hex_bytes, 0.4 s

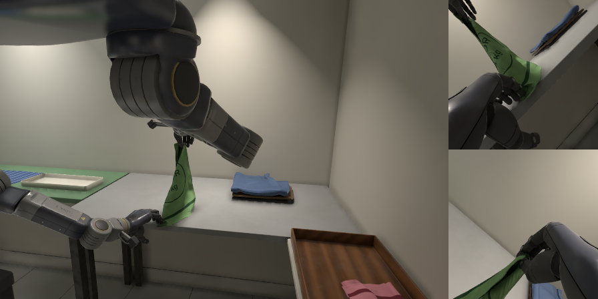R -178 206 1037, -4 88 47, -7 -47 88, 0, tips 15 51 119, 19 58 126, 3 55 124, -12 51 122, -27 52 109. L -256 491 846, 23 79 56, -42 60 -68, 66, tips 15 -7 125, 21 -87 125, 4 -87 125, -13 -88 122, -27 -90 109. Base. Camera 1259, 0 21 98, 100 -2 0

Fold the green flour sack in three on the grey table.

800800800800800800FFF8008008008008008008008008008008008008008008008017957A88008008008818067797F97FF8268017FF84B7FA8008528007FF85A80D800800800
